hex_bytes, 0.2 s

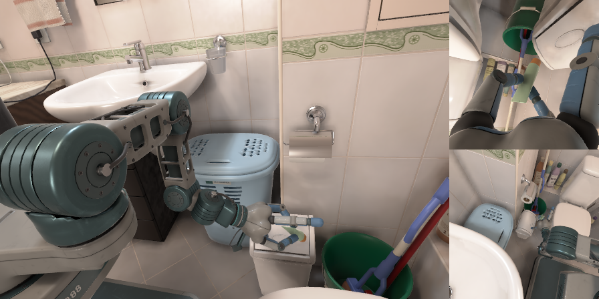R 122 568 480, 85 52 5, 22 -45 87, 13, tips 0 -14 157, 125 0 138, 0 18 154, -125 0 138. Camera 1016, -6 50 87, 99 13 0

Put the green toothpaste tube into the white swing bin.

9257798D0800800800FFC800800800800800800800800800800800800
